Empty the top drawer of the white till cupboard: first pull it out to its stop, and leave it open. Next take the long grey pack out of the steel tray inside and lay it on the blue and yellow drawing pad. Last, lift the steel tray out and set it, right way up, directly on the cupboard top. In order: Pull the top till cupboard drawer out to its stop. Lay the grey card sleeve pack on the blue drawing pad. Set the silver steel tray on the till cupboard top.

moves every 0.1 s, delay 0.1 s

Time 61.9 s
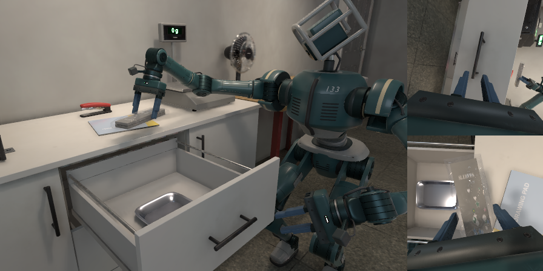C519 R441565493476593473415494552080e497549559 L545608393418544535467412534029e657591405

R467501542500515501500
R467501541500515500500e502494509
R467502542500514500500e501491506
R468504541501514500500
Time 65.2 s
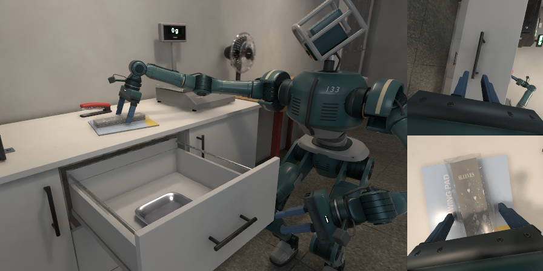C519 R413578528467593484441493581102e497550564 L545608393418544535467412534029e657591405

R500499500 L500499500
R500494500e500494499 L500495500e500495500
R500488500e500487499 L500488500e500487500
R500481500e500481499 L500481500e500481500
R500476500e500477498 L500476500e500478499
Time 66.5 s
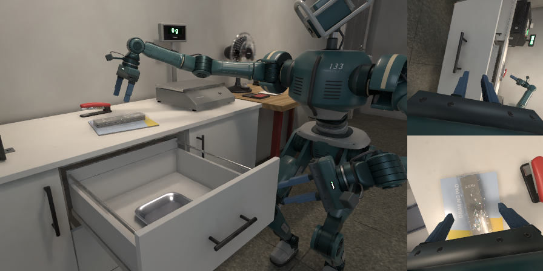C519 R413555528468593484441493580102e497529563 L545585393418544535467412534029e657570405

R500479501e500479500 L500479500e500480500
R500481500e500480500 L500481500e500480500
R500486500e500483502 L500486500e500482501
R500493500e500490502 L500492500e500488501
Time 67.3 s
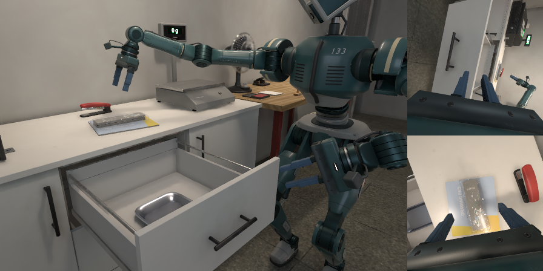C519 R413546528467593484441493581102e497517564 L545575393418544535467412534029e657558405

R500499500500500500460
R502500498500499500460
R506502494501496501460
R512505489501493502460
R517507484501490502460
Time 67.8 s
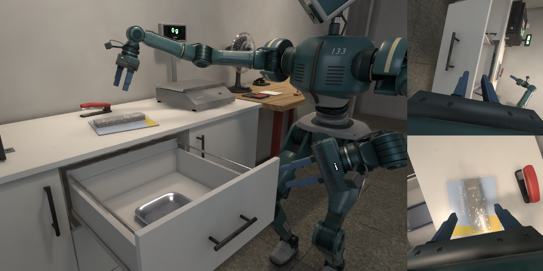C519 R414546527467593484439492579080e497518565 L545575393418544535467412534029e657558405

R522508479502487503460
R526510476503485503462
R528511474503483503500
R528510473502483503500
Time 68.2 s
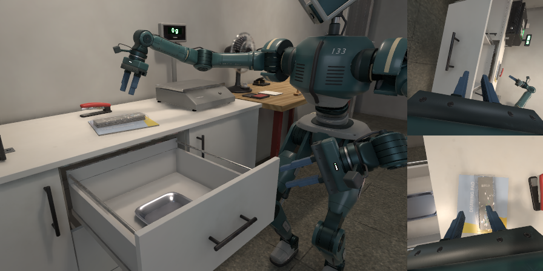C519 R423550518466592481426487566044e498523572 L545575393418544535467412534029e657558405

R528510473502483503500
R528511474503483504500e502502507
R528511474503483504500e501503503
R528510474502483503500e500504500
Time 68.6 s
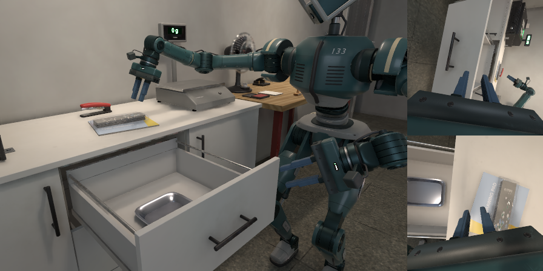C519 R435554506466591476413479544024e499526576 L545575393418544535467412534029e657558405

R528511473502483503500
R528511473502483504500
R529511473503483504500
R529511473503483503500
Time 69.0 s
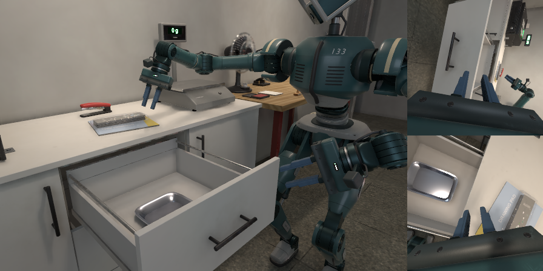C519 R448559494468590471406472519024e499528575 L545575393418544535467412534029e657559405

R528510474502483503500
R528511474502483504500
R528512474503483504500
R528515474503483504500
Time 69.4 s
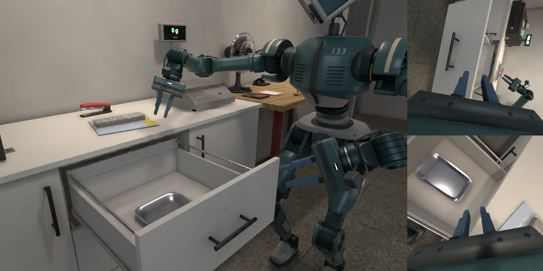C519 R460564482470589467406466493024e499530571 L545575393418544535467412534029e657559405

R528519475503484504500
R528523476502483503500e499506486
R527528477502483503500
R526534479502484504500
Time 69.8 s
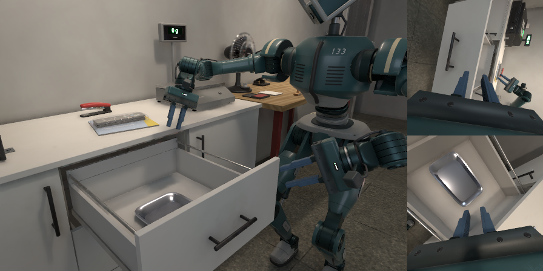C519 R473572471474589464413462468024e498534565 L545575393418544535467412534029e657558405

R524541482502485504500
R520545486502486503500
R516547491502489502500
R514550494501491502500
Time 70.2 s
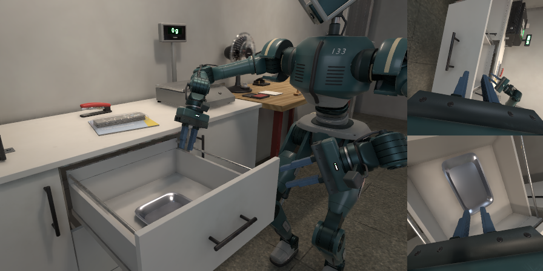C519 R483589463478590461425459448024e499540559 L545575393418544535467412534029e657558405

R511547496501492502500
R509542497501493502500
R507532498501495501500
R505522499500496501500e502505496
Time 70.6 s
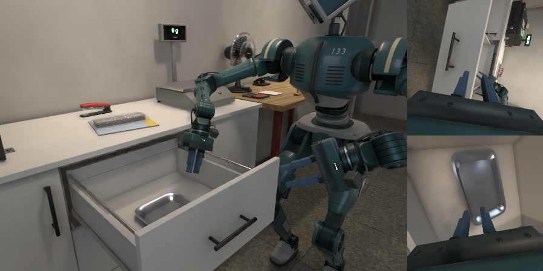C519 R488610460480590461434458438024e501549556 L545575393418544535467412534029e657558405

R503512499
hold
R500501500
hold
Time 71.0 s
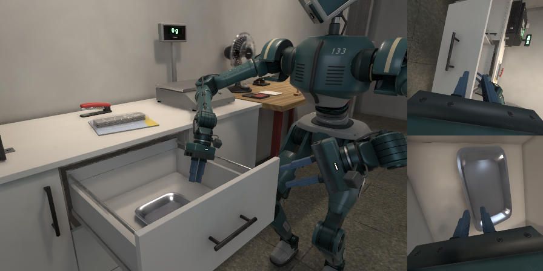C519 R489616460481590460437457435024e502550555 L545575393418544535467412534029e657558405

hold
R500504500
R500511500
R500522500501500500500
R500531499
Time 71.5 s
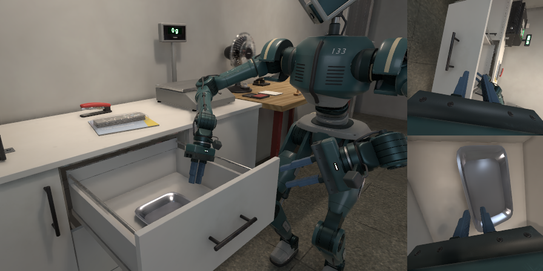C519 R489619460481590460436457436024e502551555 L545575393418544535467412534029e657558405

R499532497
R498529495
R497523493
R497518494
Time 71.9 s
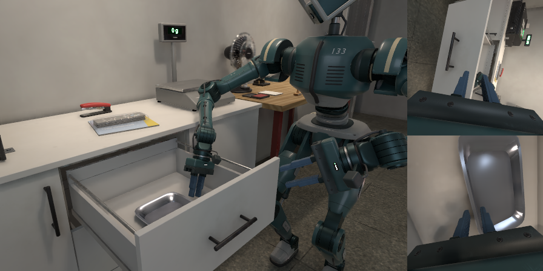C519 R488632458481590461436458435024e505557551 L545575393418544535467412534029e657558405

R498511496
hold
hold
R500500500500500500476
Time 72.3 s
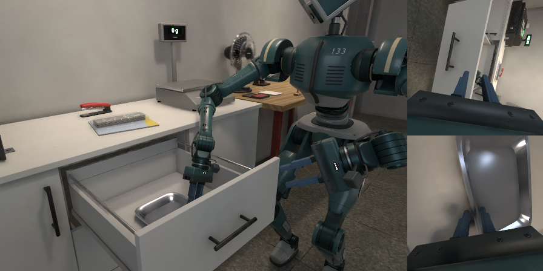C519 R488637456481590461436458435024e507560548 L545575393418544535467412534029e657558405

hold
hold
hold
hold
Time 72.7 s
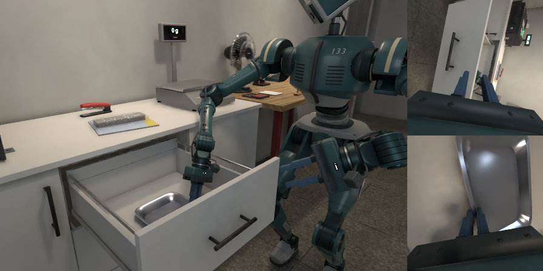C519 R488637456481590461436458435005e507560548 L545575393418544535467412534029e657558405

hold
R500499501
R499493501
R498485502500500499500
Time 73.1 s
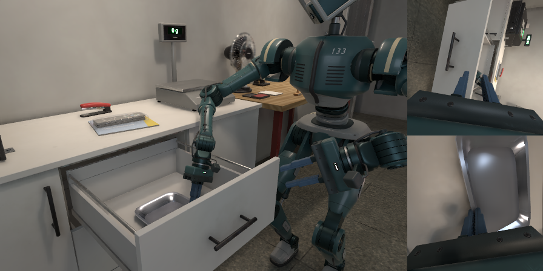C519 R488637456480589460437457435004e507560548 L545575393418544535467412534029e657558405

R497474504500500500500
R495464503499500501500
R494455502498500502500
R494452504497500502500
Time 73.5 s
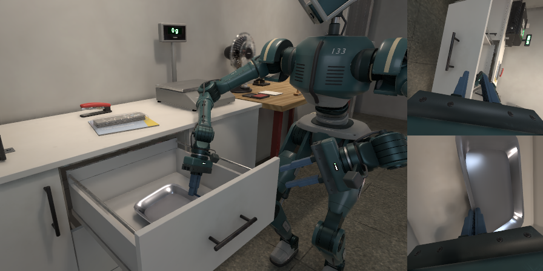C519 R486626458480589460437457435003e504555552 L545575393418544535467412534029e657558405

R493450505497500502500e491477516
R493447505497500502500e492477514
R498446505498502502500e493477512
R503447504498505502500
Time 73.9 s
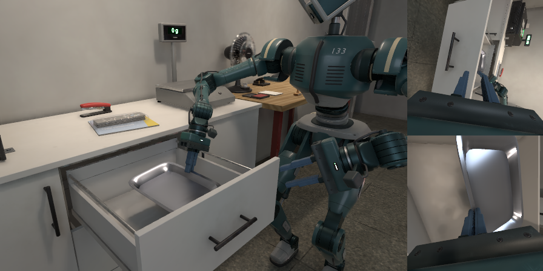C519 R484604460477587457438453437003e500546558 L545575393418544535467412534029e657558405

R510448502498508503500
R517451502498511503500
R520457502498514502500
R519464503498517502500
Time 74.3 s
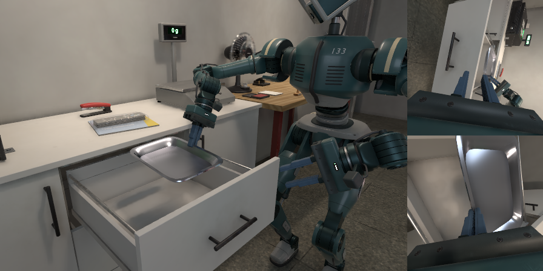C519 R488582462469586459433449446003e498538560 L545575393418544535467412534029e657558405

R515472505499518502500
R511479507499518501500
R507485509499519500500
R505488509500519501500
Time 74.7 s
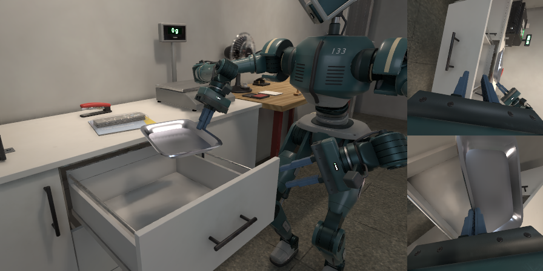C519 R495569465457584468422448466003e498535554 L545575393418544535467412534029e657558405

R504491510500518501500
R503492510500518501500
R501493511500518501500e500497491
R500495510500518501500e499489492
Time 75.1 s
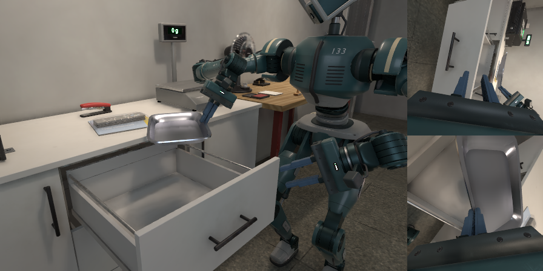C519 R497565470450584481415447491003e498534549 L545575393418544535467412534029e657558405

R499496510500518500500e499482492
R498496510500518501500e499480493
R497497510500519501500e499481495
R496498510500519501500e500481494
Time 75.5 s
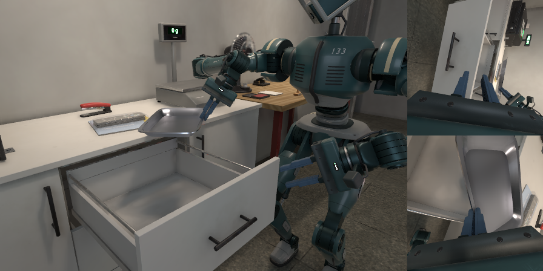C519 R496563474446584496416447515003e497528545 L545575393418544535467412534029e657558405

R495499510500518501500e500480495 Le500500500
R495500510500518501500e501479496
R494499510500518501500e501482497
R493498510500518501500e502481496
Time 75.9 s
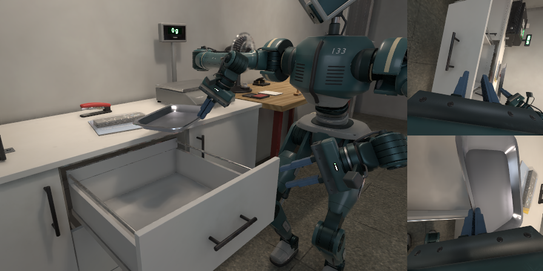C519 R494563479447584512424447538003e497519543 L545575393418544535467412534029e657558405

R492499511500518501500e502481498
R491500512500519501500e503481497
R490500512501518500500e503482498
R489499512501518500500e503483499
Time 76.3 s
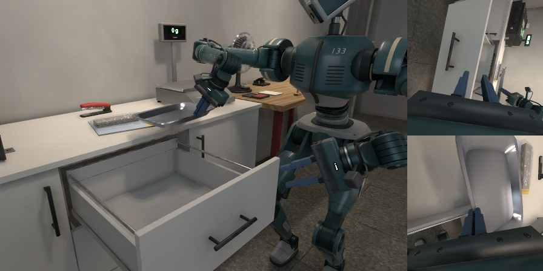C519 R491563484453584526438447559003e498511542 L545575393418544535467412534029e657558405

R488499512500518501500e504482499
R488499513500518501500e504483499
R487499514501518501500e504484499
R486499515501518501500e502491501
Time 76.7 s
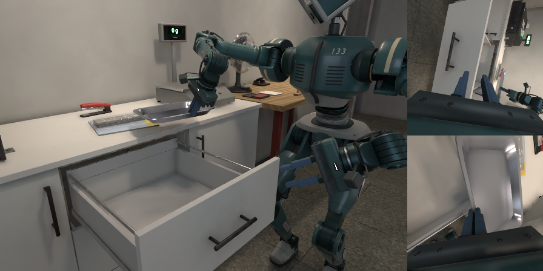C519 R486563489462584538457448573003e500504542 L545575393418544535467412534029e657558405

R486499516501518501500e500498503
R485499517501519501500
R484499517501518501500
R484500519501518501500
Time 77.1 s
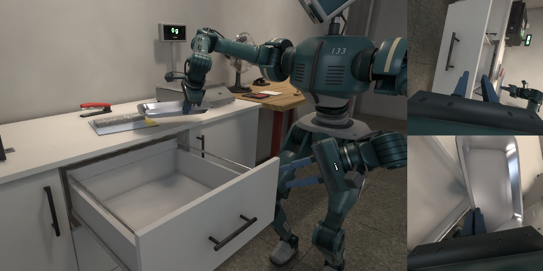C519 R479563496475584548480447582003e500502543 L545575393418544535467412534029e657558405

R484500520501518501500
R484499520501518501500
R484499520501518501500
R484500522501518501500
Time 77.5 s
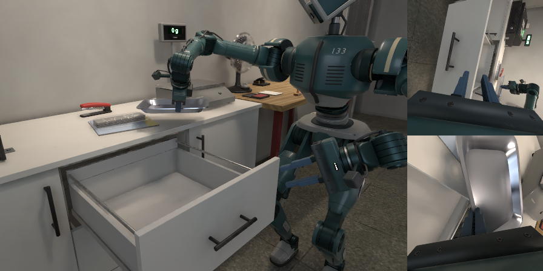C519 R472563505489584553504447585003e499504547 L545575393418544535467412534029e657558405

R483500523501519500500e499504508
R483499524501519500500e500502508
R483499525501518501500e499503508
R484499525501518501500e499504508
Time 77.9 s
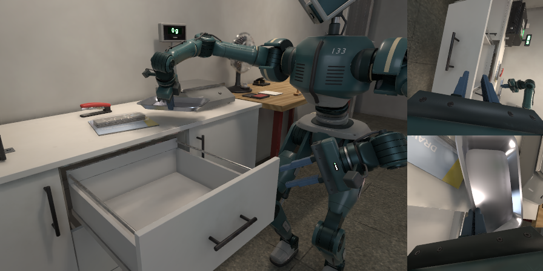C519 R465563515505584554528447580003e498506550 L545575393418544535467412534029e657558405

R484499526501518500500e499505506
R483501528501518500500e499506505
R482506528501518500500e499510503
R482512528501517501500e498511500
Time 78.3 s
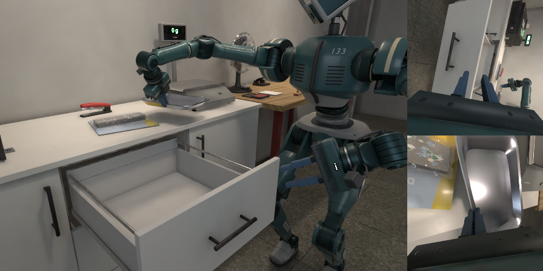C519 R458563527520584551549447569003e498508554 L545575393418544535467412534029e657558405

R484522523501512501500
R488528517501507500500
R493525509501503500500
R496517504
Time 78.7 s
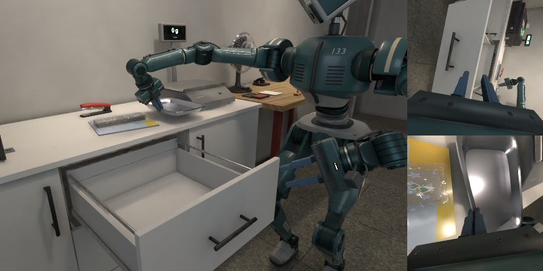C519 R451572537529584546562447558003e497515553 L545575393418544535467412534029e657558405

R498508501
hold
hold
R501498500500500499500
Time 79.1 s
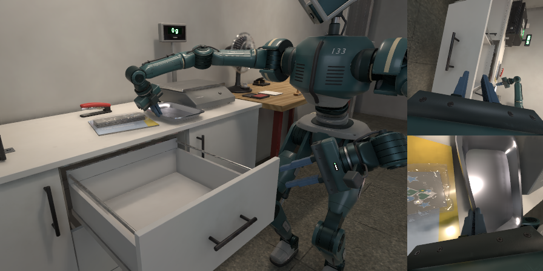C519 R450577538529584546563447557003e497518552 L545575393418544535467412534029e657558405

hold
hold
R501502501
R502504502
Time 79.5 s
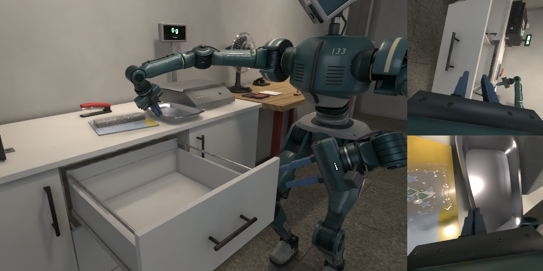C519 R450577538529584546562447557003e497518552 L545575393418544535467412534029e657558405

R503504502
R503504502
R501504501
R500504501
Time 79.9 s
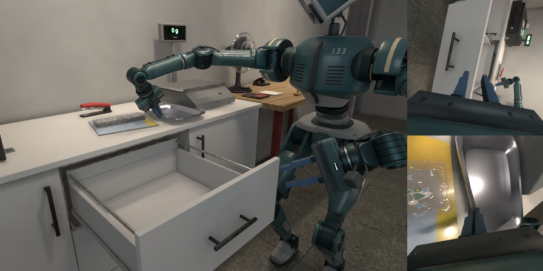C519 R451579539529584546562447557003e497518553 L545575393418544535467412534029e657558405

R501504500
R500499500
hold
hold
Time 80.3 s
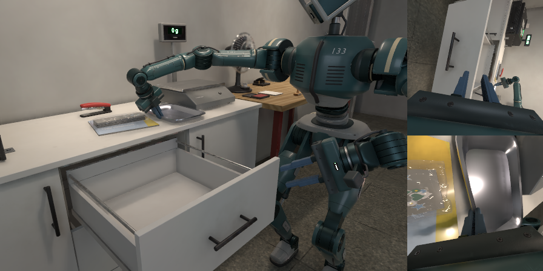C519 R451579539529584546562447557003e497519553 L545575393418544535467412534029e657558405

hold
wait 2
R501499500500500500513
R500498499
hold
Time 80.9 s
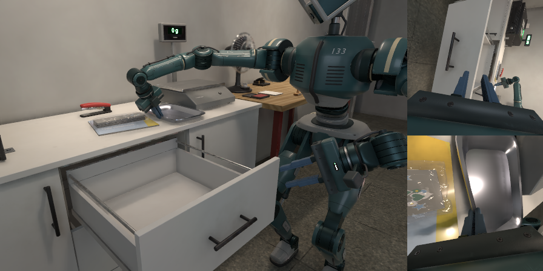C519 R451579539529584546562447557005e497519554 L545575393418544535467412534029e657558405

hold
hold
hold
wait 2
R498495497
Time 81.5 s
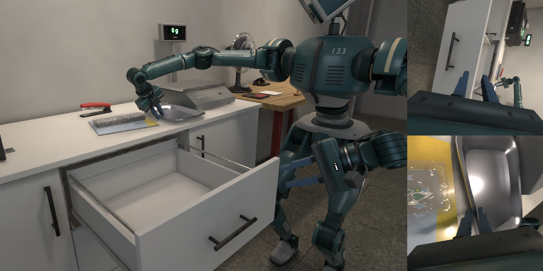C519 R450579539529584546562447557016e497519553 L545575393418544535467412534029e657558405

R496488493
R495480488
R497474485
R508470482
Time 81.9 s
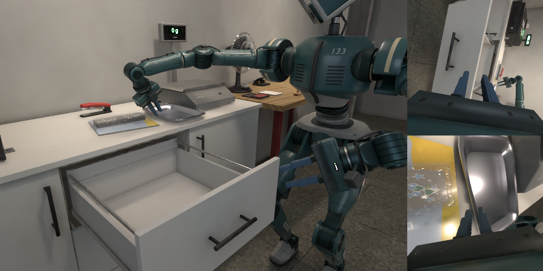C519 R449573535529584546562447557016e497518549 L545575393418544535467412534029e657558405

R519468479e502476506
R523471481e503471507
R522477484e504475505
R517484489e503483504
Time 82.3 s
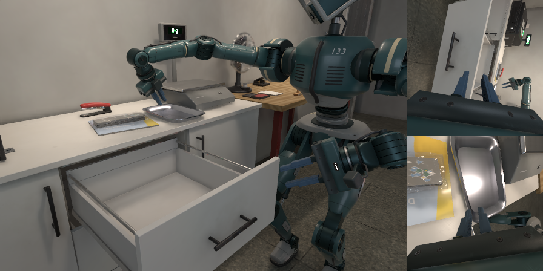C519 R456560526529584546562447557016e498508549 L545575393418544535467412534029e657558405

R511490493e502489501
R506495497
hold
R500500500
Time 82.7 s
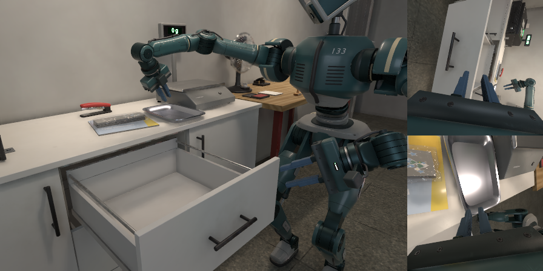C519 R461556524529584546562447557016e499503550 L545575393418544535467412534029e657558405

hold
hold
hold
hold
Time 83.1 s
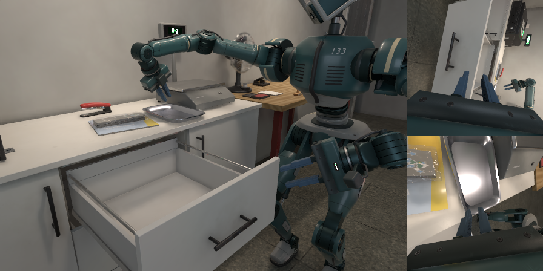C519 R461556524529584546562447557016e499503550 L545575393418544535467412534029e657558405

hold
hold
hold
hold
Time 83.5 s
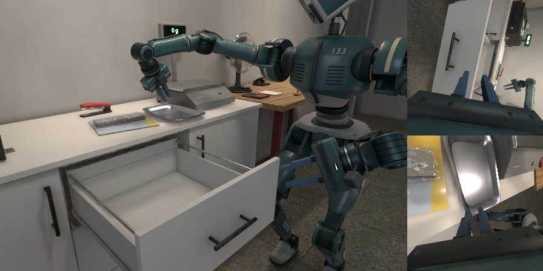C519 R461556524529584546562447557016e499503550 L545575393418544535467412534029e657558405

done
